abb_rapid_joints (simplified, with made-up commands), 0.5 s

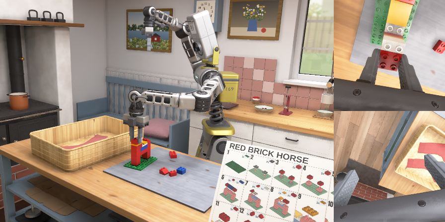R joints 156 4 -131 59 -21 106 -141, 398 -64 536, 0 0 -100, 0 100 0, 110. L joints 66 69 -63 84 81 -93 73, 450 450 141, 0 0 -100, -87 50 0, 30. Torso joints 467. Base. Camera 393 1793 618, -6 -97 -24, -100 5 3
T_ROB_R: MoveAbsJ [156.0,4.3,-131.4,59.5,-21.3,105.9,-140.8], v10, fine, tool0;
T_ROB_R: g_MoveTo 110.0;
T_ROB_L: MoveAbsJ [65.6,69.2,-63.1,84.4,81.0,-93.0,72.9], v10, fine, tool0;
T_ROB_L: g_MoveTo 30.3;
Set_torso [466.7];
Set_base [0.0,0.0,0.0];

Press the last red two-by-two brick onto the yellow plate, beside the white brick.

T_ROB_L: MoveAbsJ [65.4,69.3,-63.2,84.4,81.0,-92.8,72.9], v10, fine, tool0;
T_ROB_L: g_MoveTo 65.6;
Set_base [-0.2,-0.1,0.0];
